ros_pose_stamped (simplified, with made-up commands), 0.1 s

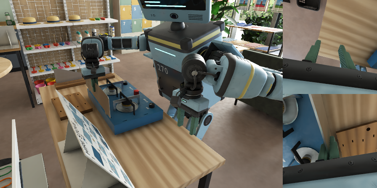R 472 -152 157, 0 1 -100, 100 -3 0, 2. L 341 403 216, 0 1 -100, 6 -100 -1, 46. Base. Camera 745 779 614, -46 -76 -46, -86 52 0
right_pose: {position: {x: 0.4717, y: -0.1523, z: 0.1573}, orientation: {x: -0.719, y: -0.695, z: -0.004, w: 0.002}}
right_gripper: {position: 0.0023}
left_pose: {position: {x: 0.3408, y: 0.4032, z: 0.2156}, orientation: {x: -0.999, y: -0.032, z: 0.002, w: 0.005}}
left_gripper: {position: 0.0457}
base: {forward: 0.0000, left: 0.0000, turn_left: 0.000}

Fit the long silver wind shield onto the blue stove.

right_pose: {position: {x: 0.4598, y: -0.1511, z: 0.1534}, orientation: {x: -0.715, y: -0.699, z: 0.000, w: 0.002}}
right_gripper: {position: 0.0002}
left_pose: {position: {x: 0.3403, y: 0.4031, z: 0.2157}, orientation: {x: -0.999, y: -0.032, z: 0.001, w: 0.005}}
